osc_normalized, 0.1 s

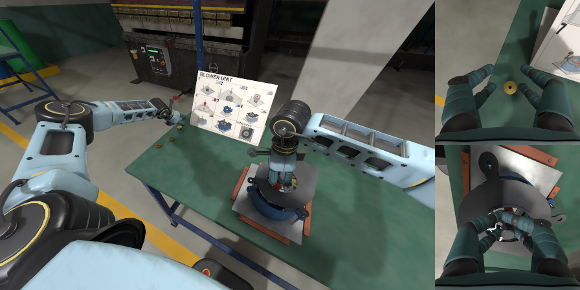R 437 -18 145, 6 -15 -99, 96 29 1, 0, tips 19 -10 127, 19 -2 121, -19 18 131, -19 -17 131. L 624 545 50, 61 20 -77, 32 -95 1, 41, tips 18 29 131, 19 -28 131, -19 -28 131, -19 28 131. Base. Head 27 46. Camera 126 39 551, 62 31 -72, 45 -89 0

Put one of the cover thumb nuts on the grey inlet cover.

[0.000, 0.000, -0.006, -0.002, 0.004, 0.009, 1.00, 0.000, 0.000, 0.000, 0.000, 0.000, 0.000, 0.000, 0.000, 0.000, 0.000, 0.000, 0.000, 0.000, 0.000, 0.000, 0.000, 0.000, 0.000, 0.27, 0.000, 0.000, 0.000, 0.000, 0.000, 0.000, 0.000, 0.000, 0.000, 0.000, 0.000, 0.000, 0.000, 0.000, 0.000, 0.000, 0.000]
